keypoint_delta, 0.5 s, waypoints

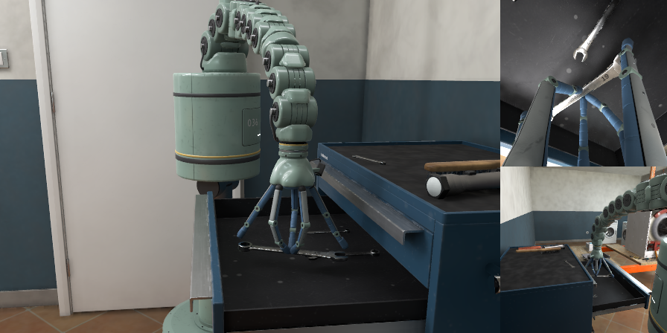R 87 354 853, -1 100 -6, -21 -6 -98, 9, tips 0 -14 190, 112 -36 186, 6 8 190, -5 8 190, -119 -39 182. Camera 400, 0 20 98, 100 0 0

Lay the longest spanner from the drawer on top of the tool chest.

R450401515513502529464499486t500539477i507498495m479473481r521471480l500500500
